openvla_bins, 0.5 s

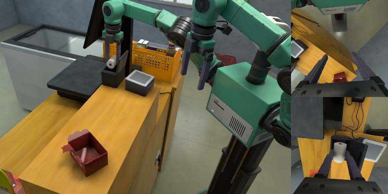R -150 -168 1068, -8 80 59, 95 25 -20, 39. L 146 -59 731, -7 80 59, 45 56 -70, 80. Camera 628, 7 -80 -60

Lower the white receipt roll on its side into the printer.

128 149 142 126 131 124 96 128 128 128 128 128 128 255
